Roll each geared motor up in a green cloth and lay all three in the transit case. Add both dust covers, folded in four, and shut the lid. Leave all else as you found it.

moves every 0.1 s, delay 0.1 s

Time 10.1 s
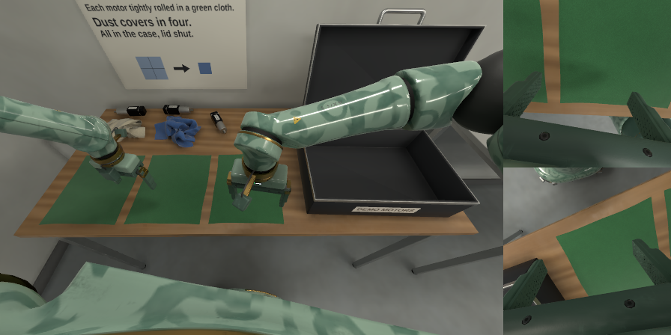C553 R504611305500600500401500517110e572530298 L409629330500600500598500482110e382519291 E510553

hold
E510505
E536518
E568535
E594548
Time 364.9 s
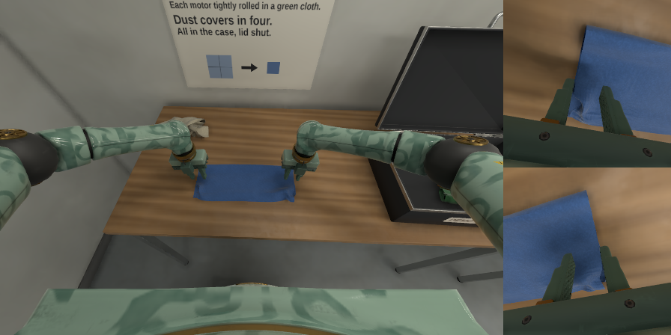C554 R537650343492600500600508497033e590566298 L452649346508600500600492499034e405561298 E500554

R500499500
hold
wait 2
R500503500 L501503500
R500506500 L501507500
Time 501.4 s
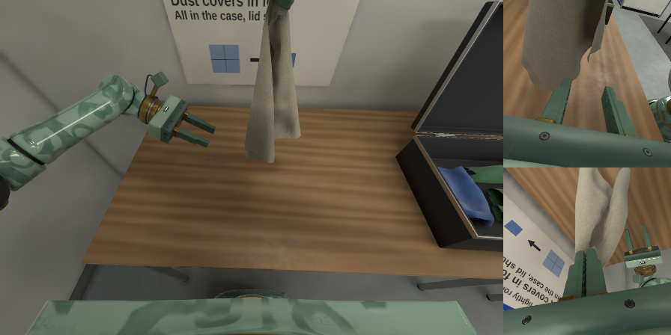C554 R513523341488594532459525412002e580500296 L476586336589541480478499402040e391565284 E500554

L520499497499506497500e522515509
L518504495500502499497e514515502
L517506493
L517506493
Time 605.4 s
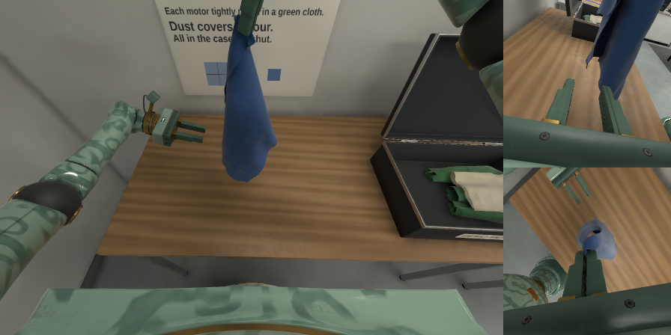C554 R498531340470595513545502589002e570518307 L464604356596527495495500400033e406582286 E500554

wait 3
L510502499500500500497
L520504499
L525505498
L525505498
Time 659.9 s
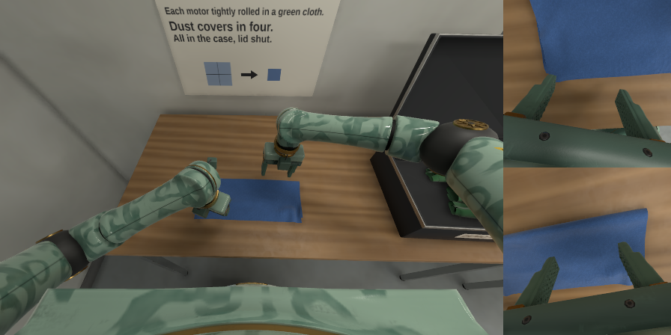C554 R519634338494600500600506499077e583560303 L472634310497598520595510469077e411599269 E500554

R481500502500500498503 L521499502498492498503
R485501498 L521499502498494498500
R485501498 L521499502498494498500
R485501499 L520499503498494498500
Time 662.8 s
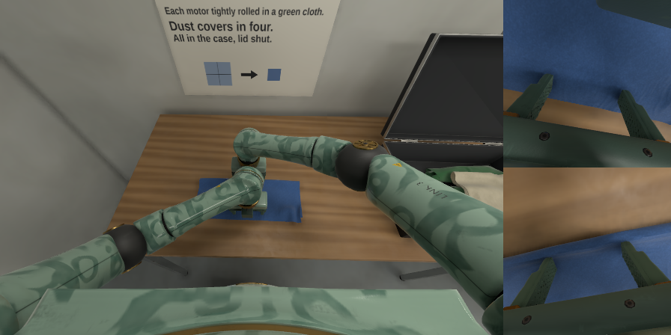C554 R498655341500600500600500498084e551571301 L497654314500599511600500498084e434603273 E500554

R500503499 L500503500
R500503499 L500503499
R500503500 L500503499
R500503500 L500504499
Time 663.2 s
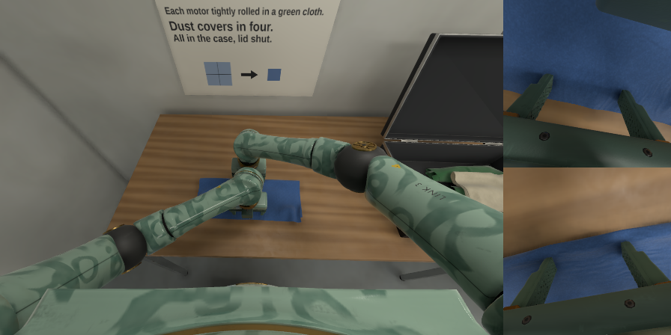C554 R498656341500600500600500498084e551572301 L497655314500599511600500498084e434603273 E500554

R500502500 L500505499
R500502500 L500504499
R500503500
hold
L500503499
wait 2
R500503500500500500494 L500503499500500500494
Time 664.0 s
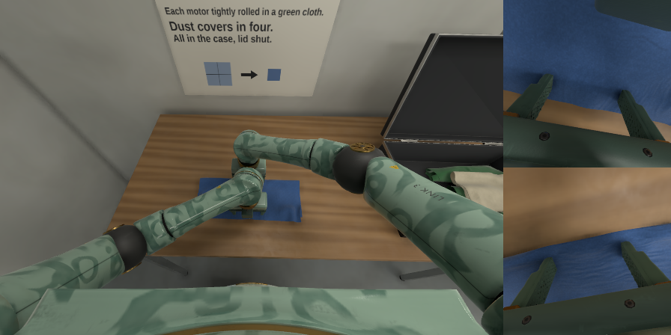C554 R498657341500600500600500498084e550572301 L497655315500599512600500498084e434603273 E500554

hold
hold
L500504500
R501502500499500500495 L500504500499500500494
R501503500
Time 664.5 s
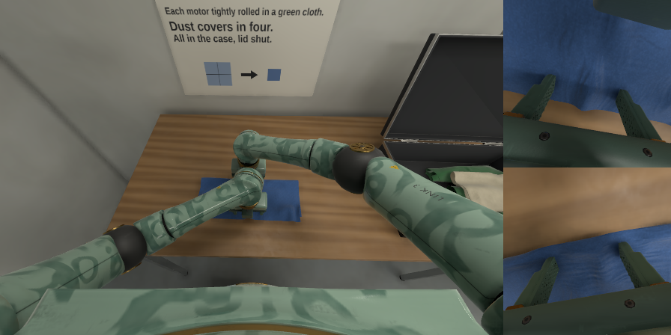C554 R498657341500600500600500498078e550572301 L498655315501599512600500498078e434603273 E500554

L499503499
hold
R500503500500500500494 L499503500500500500495
L499504499
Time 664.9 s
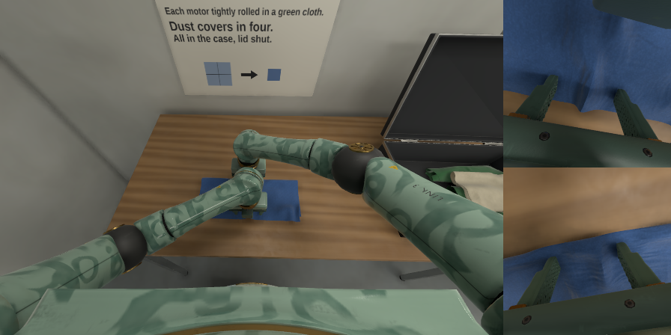C554 R498657341500600499600500498073e550572301 L498655315501599511600500498073e434603273 E500554

R501503500
hold
R501503500500500500495 L499503500500500500495
hold
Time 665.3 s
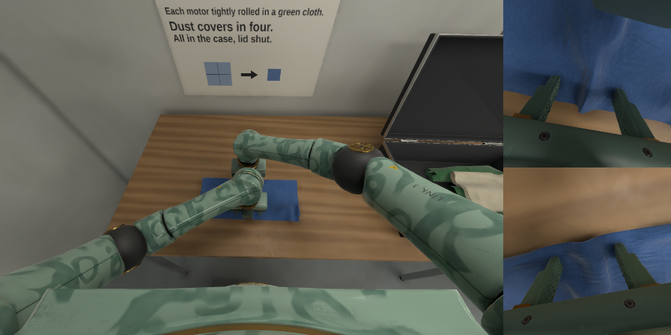C554 R497657341500600500600500498063e550572301 L497655315501599512600500498063e434603273 E500554

L500504499
hold
R501503500500500500494 L499504499499500500494
hold
L499503500
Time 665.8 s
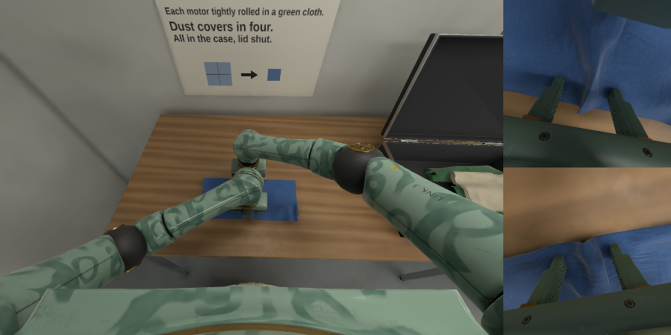C554 R497657341500600500600500499057e550572301 L497655315501599511600500498057e434603273 E500554

hold
R501504500500500500495 L500504500500500500495
R501503500
hold
L499503499
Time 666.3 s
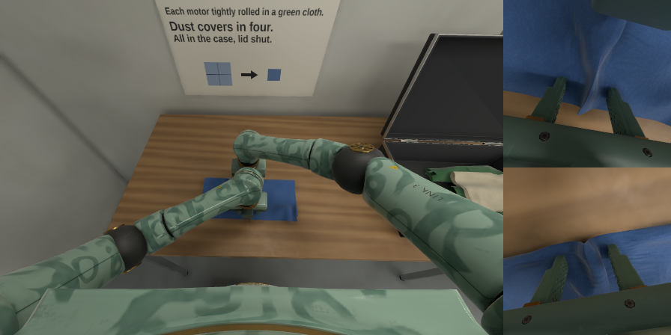C554 R498657341500600500600500499052e550572301 L498655315501599512600500498052e434603273 E500554

R501504500500500500494 L499503499500499500494
R501503500
L500504500
hold
R501503500500501500495 L500504499500500500495
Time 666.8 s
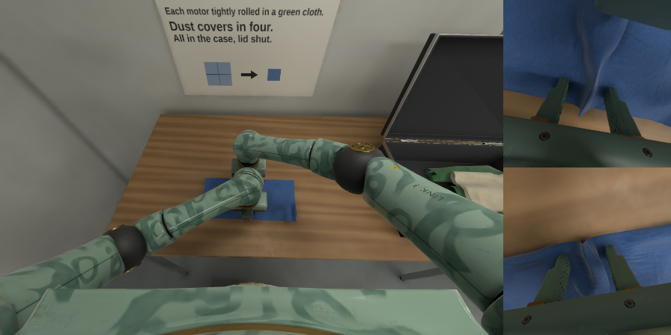C554 R498657341500600500600500499046e550572301 L497655315501599512600500498047e434604273 E500554

hold
R501504500499500500500 L500503499
hold
R501503500500500500494 L500504500499500500495
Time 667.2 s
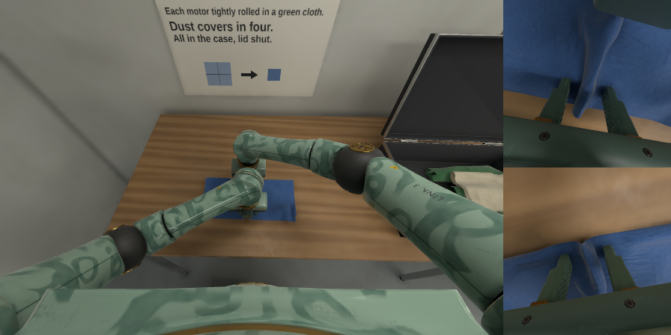C554 R498657341500600500600500498042e550573301 L497655315501599512600500498042e434604273 E500554

hold
hold
hold
R501503500500500500494 L499503499500500500494
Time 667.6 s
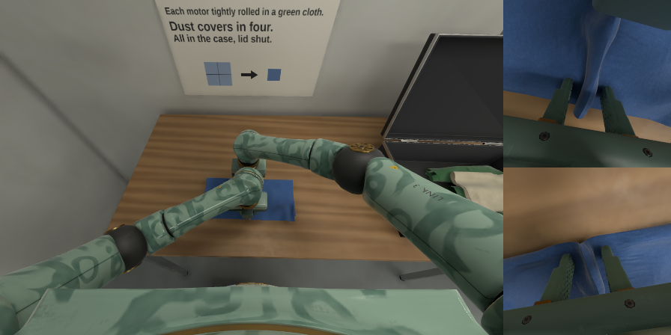C554 R498657341500600500600500498036e550573301 L498655315501599511600500498037e434603273 E500554

R501504500
hold
R501503500 L499504500
R501503500500500500495 L499504500500500500495
hold
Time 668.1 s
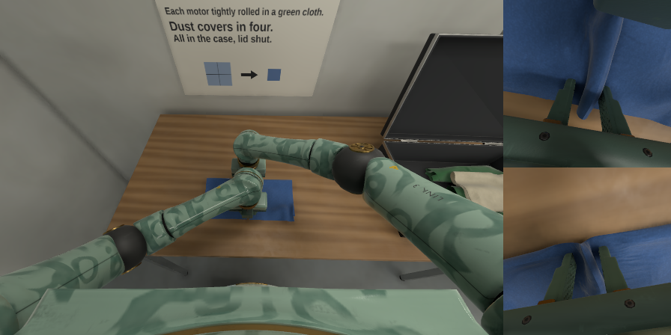C554 R498657341500600500600500498031e550573301 L498655315501599512600499498031e434604273 E500554

L500504499
hold
R500504500500500500494 L499504499499500501494
hold
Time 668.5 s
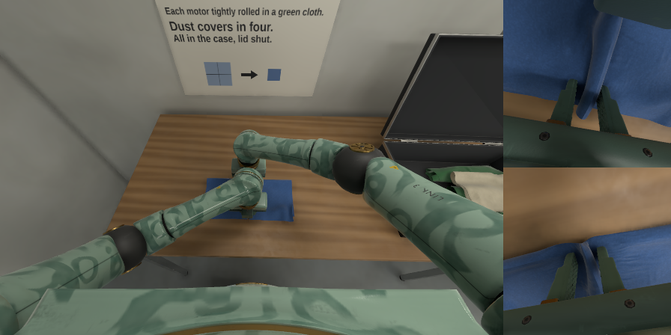C554 R498657341500600500600500498021e550573301 L498655315501599512600500498021e434604273 E500554

R501503500
L499503499
R500503500499500500494 L499503499500500500494
L500504500
hold
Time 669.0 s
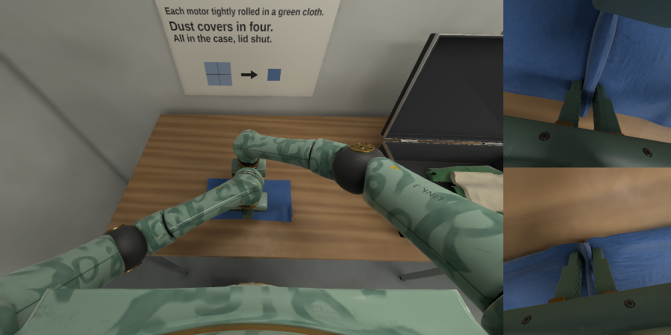C554 R497657341500600500600500499016e550573300 L497655315500599512600500498016e434603273 E500554

hold
R501504500500500500495 L499504499500499500494
L499503499
R501503499
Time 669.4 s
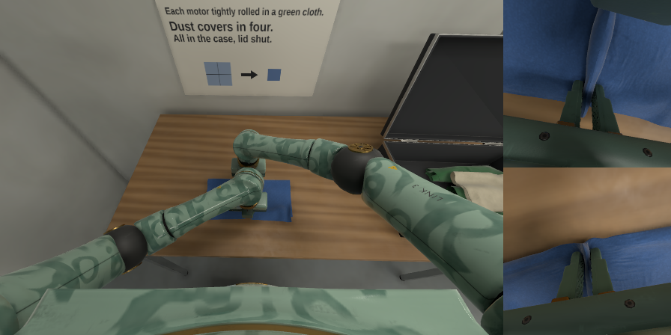C554 R497657341500600499600500499011e549573300 L497655315500599512600500498014e434604273 E500554

L500504500499500500500
R501503500500500500496 L500504500499500500495
hold
R501504500
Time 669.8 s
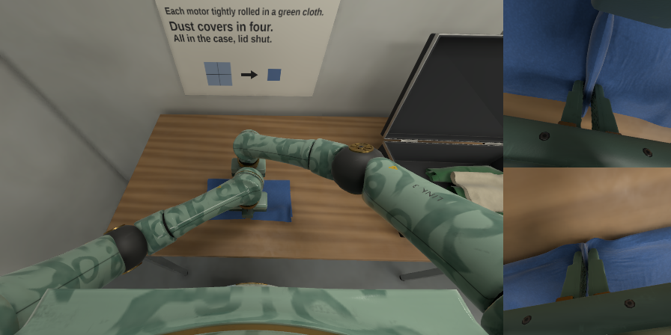C554 R498657341500600500600500499005e550573300 L498655315500599511600500498012e434603273 E500554

L499503499
R501504500500501500497 L499503499500500500495
R501503500 L500504500
R501503499500500500500
L500504499
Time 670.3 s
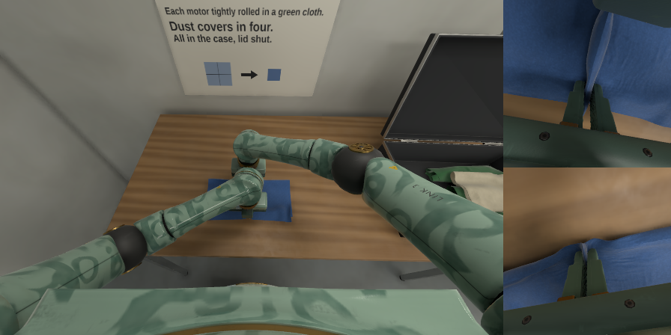C554 R497657341500600500600500498003e550573301 L497655315500599512600500498010e434603273 E500554

R501504500 L500504499500500500497
L500503499500500500497
L500503499499500500497
L500503500499500500497
